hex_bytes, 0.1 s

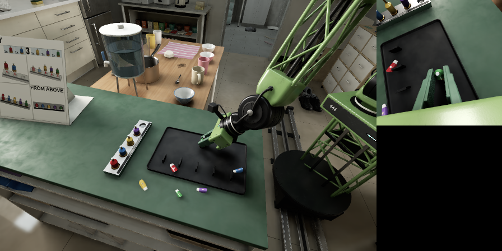R 67 474 413, -55 80 25, 41 -1 91, 19. Base. Camera 497, 3 69 72, 100 -4 0

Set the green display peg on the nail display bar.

8607FD7C0800800800FFF800800800
